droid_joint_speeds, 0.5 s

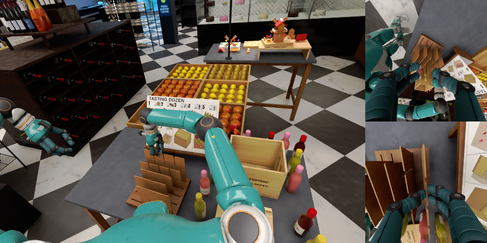R joints 103 25 -86 62 102 -83 85, 534 3 210, -1 -1 -100, 88 -48 0, 0, tips 0 -7 144, 12 7 146, -12 7 146. L joints 114 91 -90 87 -42 89 23, 435 316 427, 1 -49 -87, 100 1 1, 26, tips 0 22 146, 12 -21 147, -12 -21 147. Torso joints 485. Base. Camera -132 -125 902, 79 -2 -61, -11 -99 -11

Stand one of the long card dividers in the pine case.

[0.25, 0.49, 0.09, 0.31, 0.20, -0.28, -0.05, 1.00, 0.000, 0.000, 0.000, 0.000, 0.000, 0.000, 0.000, 0.000, 0.000, -0.01, 0.00, 0.00, -0.01, 0.00, 0.00, -0.01, 0.79, 0.000, 0.000, 0.000, 0.000, 0.000, 0.000, 0.000, 0.000, 0.000, 0.001, 0.000, 0.000, 0.000]
